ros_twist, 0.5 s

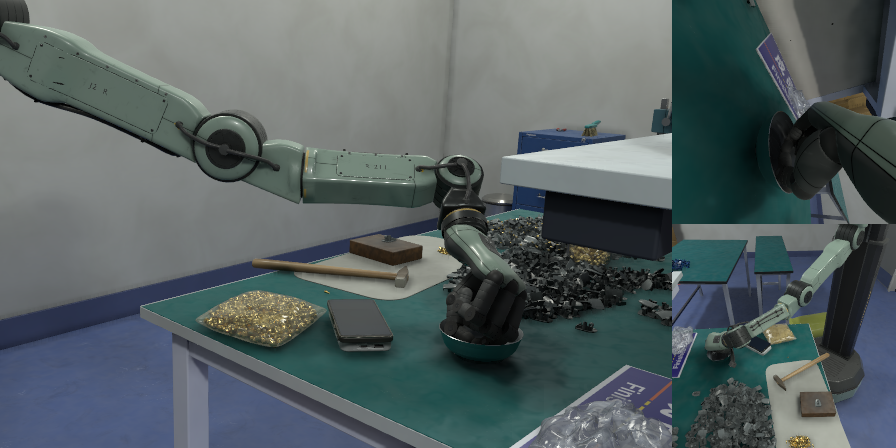R 778 -224 13, -39 -36 -85, 52 -84 12, 0, tips 22 48 128, 25 64 130, 8 52 87, -14 49 76. Camera 555 -1070 370, 5 97 -22, 100 -4 4

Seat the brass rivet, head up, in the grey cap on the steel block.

twist: {linear: {x: 0.000, y: 0.000, z: 0.048}, angular: {x: 0.00, y: 0.00, z: 0.00}}
gripper: {position: 0.000}
thumb: {thumb_x: 0.000, thumb_y: 0.000, thumb_z: 0.000}
index: {index_x: -0.001, index_y: -0.002, index_z: 0.001}
middle: {middle_x: 0.000, middle_y: 0.001, middle_z: -0.012}
ring: {ring_x: 0.000, ring_y: 0.002, ring_z: -0.009}
